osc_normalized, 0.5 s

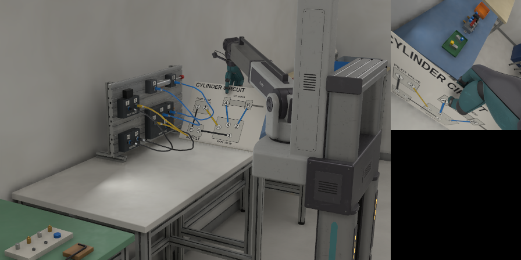R 552 -555 235, 4 46 -89, -6 -89 -46, 9, tips 15 34 122, 21 59 122, 4 57 123, -12 57 119, -28 60 108. Base. Camera -571 1953 809, 44 -85 -27, -89 -46 0

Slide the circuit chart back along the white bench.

[-0.003, 0.003, -0.002, 0.000, 0.000, 0.000, 1.00, 0.000, 0.044, 0.001, 0.000, -0.035, -0.009, 0.000, -0.003, 0.003, 0.000, -0.019, 0.000, -0.001, -0.029, -0.006, 0.000, 0.000, 0.000]
